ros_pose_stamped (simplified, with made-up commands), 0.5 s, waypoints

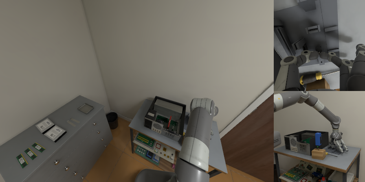R 606 -395 829, 0 0 -100, -65 -76 0, 2, tips 0 -15 157, 30 118 163, 0 10 159, -30 116 165. Base. Camera 27 166 1701, 79 9 -61, 11 -99 0
pose: {position: {x: 0.6062, y: -0.3952, z: 0.8288}, orientation: {x: 0.938, y: -0.346, z: 0.003, w: 0.001}}
gripper: {position: 0.0016}
thumb: {thumb_x: 0.0000, thumb_y: -0.0146, thumb_z: 0.1574}
index: {index_x: 0.0303, index_y: 0.1176, index_z: 0.1628}
middle: {middle_x: 0.0000, middle_y: 0.0103, middle_z: 0.1590}
ring: {ring_x: -0.0303, ring_y: 0.1159, ring_z: 0.1645}
base: {forward: 0.0000, left: 0.0000, turn_left: 0.000}

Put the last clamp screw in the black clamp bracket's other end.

pose: {position: {x: 0.6066, y: -0.3955, z: 0.8597}, orientation: {x: 0.938, y: -0.346, z: 0.002, w: 0.001}}
gripper: {position: 0.0000}
thumb: {thumb_x: 0.0000, thumb_y: -0.0093, thumb_z: 0.1556}
index: {index_x: 0.0303, index_y: 0.1027, index_z: 0.1729}
middle: {middle_x: 0.0000, middle_y: 0.0034, middle_z: 0.1563}
ring: {ring_x: -0.0303, ring_y: 0.1097, ring_z: 0.1690}
